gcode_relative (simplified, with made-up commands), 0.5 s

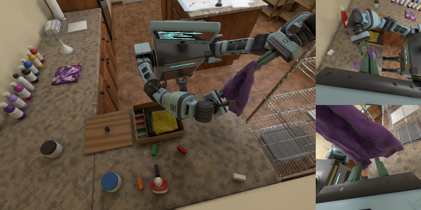R 541 94 1155, -49 76 -41, 83 27 -49, 38. L 537 177 1343, 1 -71 -71, -100 -1 0, 3. Base. Camera 933 -282 1763, -57 7 -82, 19 98 -5

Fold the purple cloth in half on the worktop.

T2 G91 G1 X0.0 Y0.0 Z0.0 A0.0 B0.0 C0.0 S3.2
